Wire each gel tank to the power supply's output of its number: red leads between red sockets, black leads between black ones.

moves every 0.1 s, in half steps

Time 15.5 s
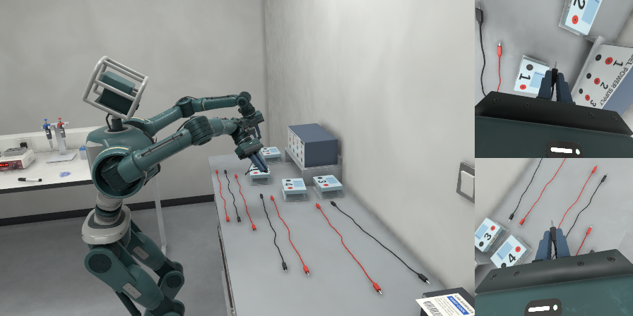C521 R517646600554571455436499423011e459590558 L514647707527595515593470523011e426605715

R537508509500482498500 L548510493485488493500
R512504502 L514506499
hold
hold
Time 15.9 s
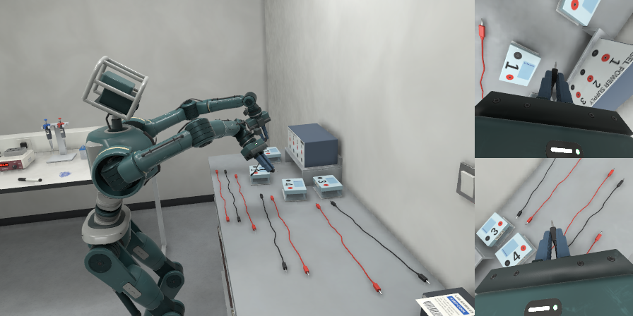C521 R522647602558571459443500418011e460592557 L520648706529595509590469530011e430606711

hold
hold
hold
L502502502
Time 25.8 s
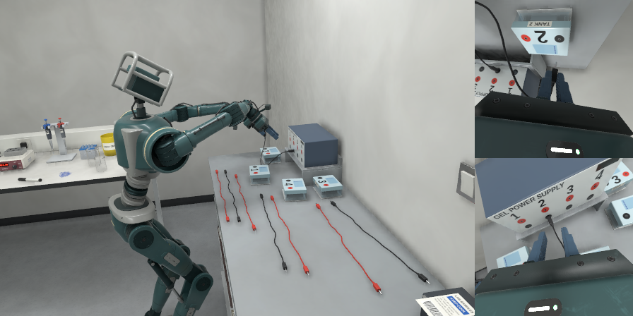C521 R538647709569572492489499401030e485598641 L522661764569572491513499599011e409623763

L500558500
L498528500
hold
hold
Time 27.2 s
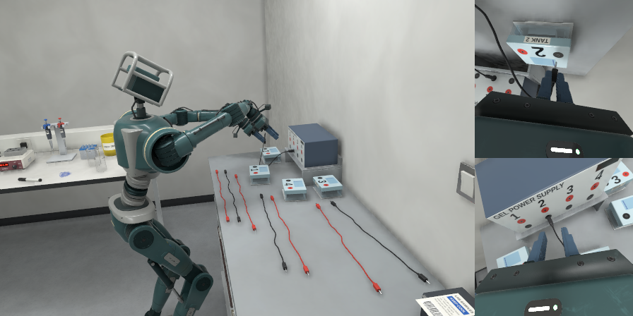C521 R538647709569572492489499401030e485598641 L522669764570571491512500599011e408627764

L498506502
L498510502
L498510502
L498510502
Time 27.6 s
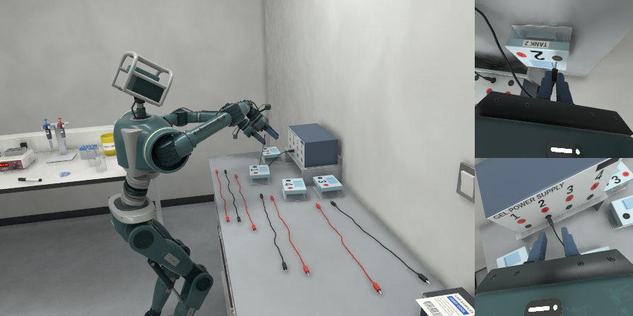C521 R538647709569572492489499401030e485598641 L521671764570571491512500599011e408628764

L498510502
L498508502
L500506500
L504506499
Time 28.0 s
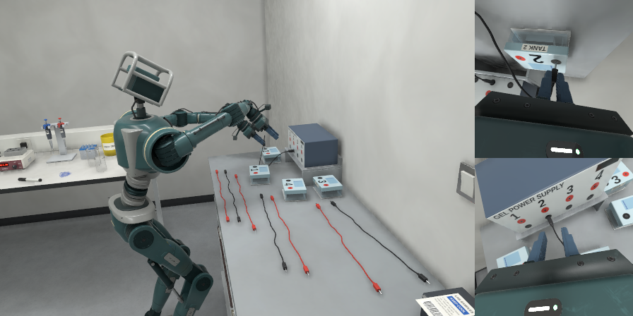C521 R538647709569572492489499401030e485598641 L521673764570571491512500599011e408629764

L506506499
L506504499
L506504501
L502504500
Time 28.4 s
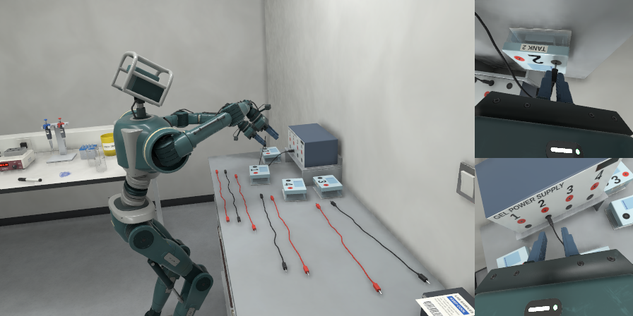C521 R538647709569572492489499401030e485598641 L522673764570571491513500599011e409629763

L500508500
L500512500
L500512500
L498512500
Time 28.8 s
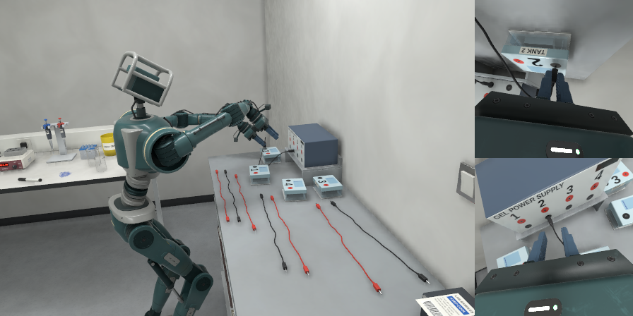C521 R538647709569572492489499401030e485598641 L522675764571570491512500599011e409630763

L498514500
L498516500500500502500
L498518500501500504500
L498522500
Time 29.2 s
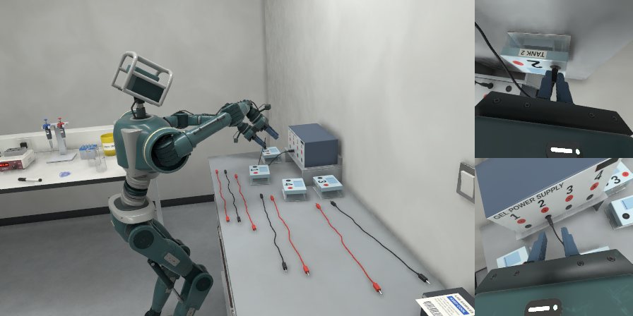C521 R538646709569572492489499401030e485598641 L522676764571570491512500599011e409631763

L496524501
L496524501499500506500
L496528501
L496532501
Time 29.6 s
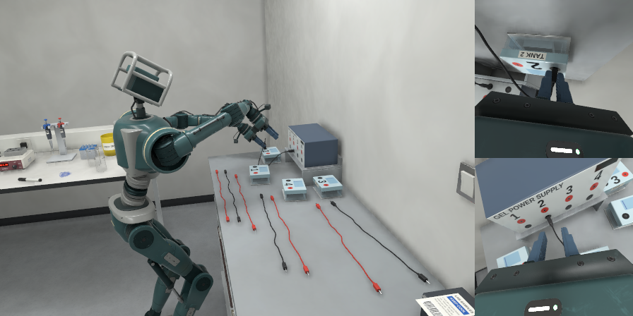C521 R537646709569572492489500401030e485598641 L522677764571570491512500599011e409632763

L494536501
L494542501502500509500
L494546501
L494552501
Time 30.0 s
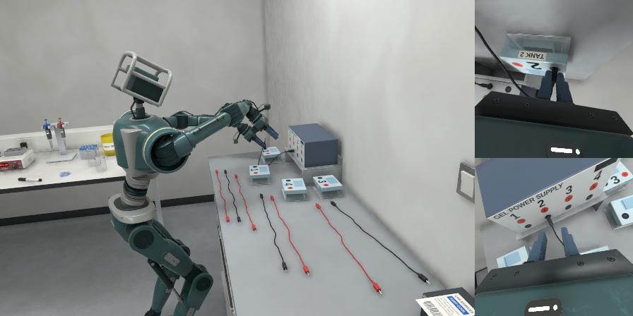C521 R537646709570571492489500401030e485598641 L522677764572569492512500599011e409632763

L492556500500500512500
L504506503500500502500
hold
hold
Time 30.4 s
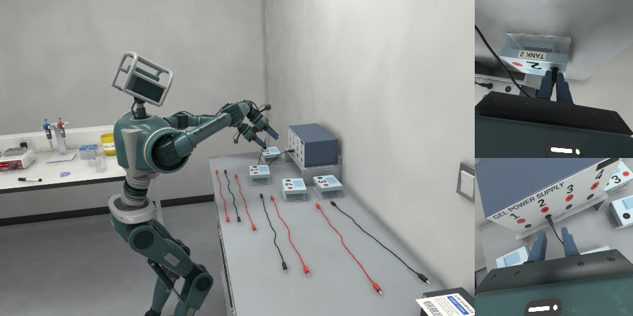C521 R538647709569572492489499401030e485598641 L522677764571569491512500599011e408632763

hold
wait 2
L502502502
L502500502
hold
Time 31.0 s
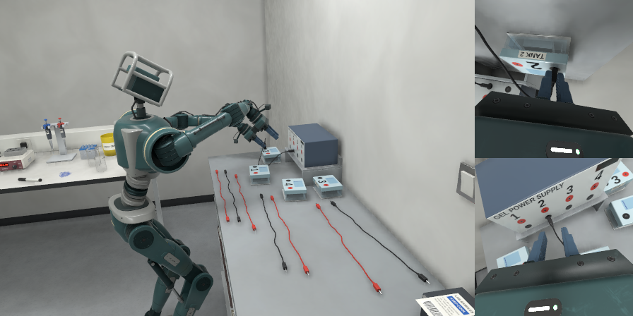C521 R538646709569572492489499401030e485598641 L522677764571570491512500599011e408632763

hold
L504500503500500498514
hold
hold
hold
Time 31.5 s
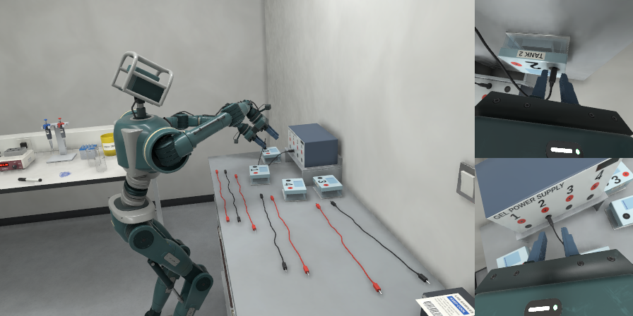C521 R538647709569572492489499401030e485598641 L522677765572569491512500599024e409632763

R501504482500504500500 L486484501502500502500
R503508452500508500500 L461458503505502507500
R507512420500514500500 L448428505511508518500
R509516398500518498500 L454402506516514532500
